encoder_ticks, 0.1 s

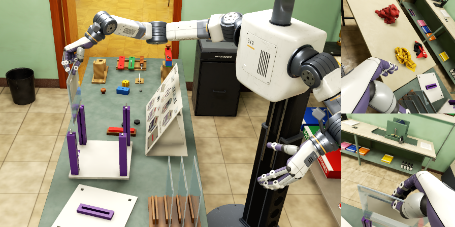R joints 66 49 -44 81 49 -70 61, 722 -364 440, 28 33 -90, 84 -53 7, 0, tips 16 42 124, 24 55 126, 6 54 125, -10 43 56, -22 41 51. L joints -16 48 46 128 78 -80 79, 428 381 422, 36 -79 -49, -72 -57 39, 96, tips 15 12 123, 21 -106 124, 4 -106 125, -13 -107 122, -28 -104 102. Torso joints 861. Base. Camera 1145 944 1134, -47 -70 -54, -85 53 5
2803,2610,1543,2971,2609,1252,2736,0,16,42,124,24,55,126,6,54,125,-10,43,56,-22,41,51,1862,2590,2568,3504,2939,1136,2945,96,15,12,123,21,-106,124,4,-106,125,-13,-107,122,-28,-104,102,861,0,0,2048

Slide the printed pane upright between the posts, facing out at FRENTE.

2790,2622,1547,2963,2613,1283,2708,0,23,89,91,17,27,110,4,31,109,-11,43,56,-21,41,51,1862,2590,2568,3503,2939,1137,2944,96,15,12,123,21,-106,124,4,-106,125,-13,-107,122,-28,-104,102,861,0,0,2048
